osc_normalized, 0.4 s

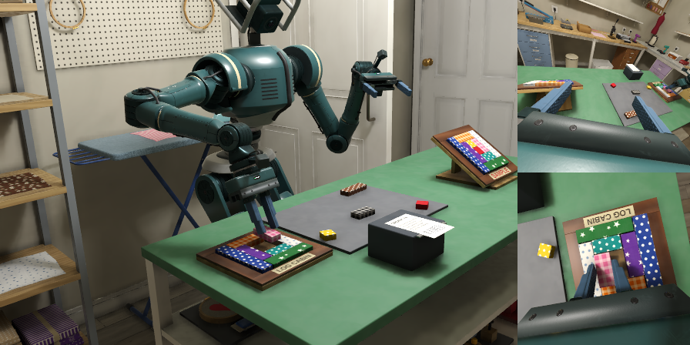R 475 -533 62, 42 -5 -91, -14 -99 0, 28. L 429 178 260, 78 -56 -28, -58 -82 5, 110. Base. Camera 1146 -1352 481, -62 74 -27, 78 63 -5

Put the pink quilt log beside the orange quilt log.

[0.014, -0.006, -0.053, 0.000, 0.000, 0.000, 0.99, 0.000, 0.000, 0.000, 0.000, 0.000, 0.000, -1.00, 0.000, 0.000, 0.000]
